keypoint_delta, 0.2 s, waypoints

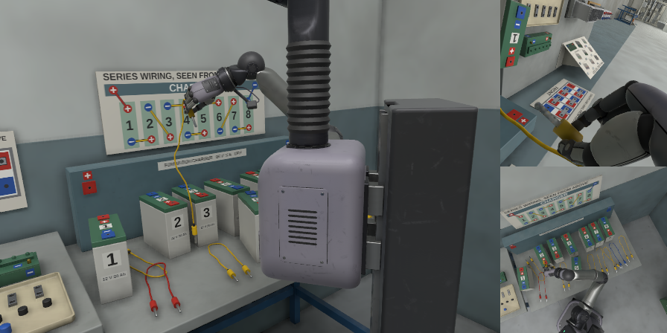R -163 56 951, -60 53 60, -70 2 -72, 5, tips 14 26 104, 14 49 105, 6 37 53, -8 37 46. Base. Camera 503, -1 22 97, 100 4 0

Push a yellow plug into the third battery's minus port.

R486500486495501497503501504t500510497i501491497m500500500r500500500 B500500500
